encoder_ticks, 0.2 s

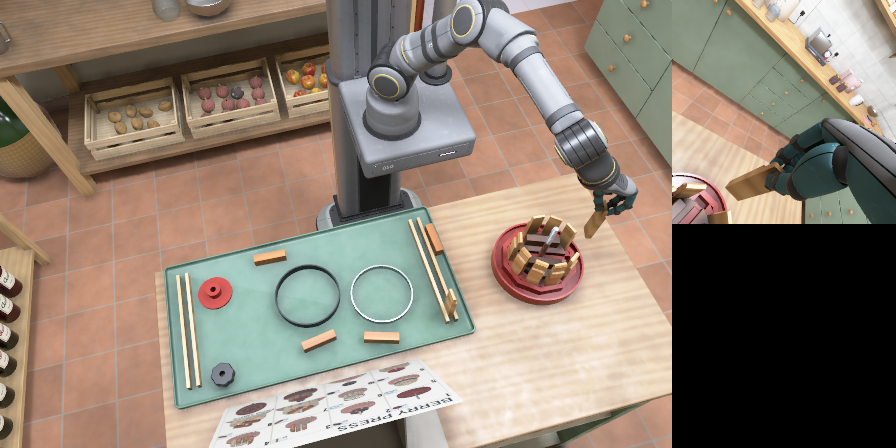R joints -51 36 -47 73 61 67 -74, 520 273 263, 2 -1 -100, 32 95 -1, 3, tips 13 33 105, 18 49 105, 4 49 105. Torso joints 585. Base. Camera 942 -305 1128, -51 8 -85, 24 97 -5
1463,2456,1515,2876,2739,2813,1201,3,13,33,105,18,49,105,4,49,105,585,0,0,2048

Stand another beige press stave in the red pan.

1463,2482,1554,2949,2779,2728,1137,0,13,44,101,18,44,103,4,45,103,585,0,0,2048
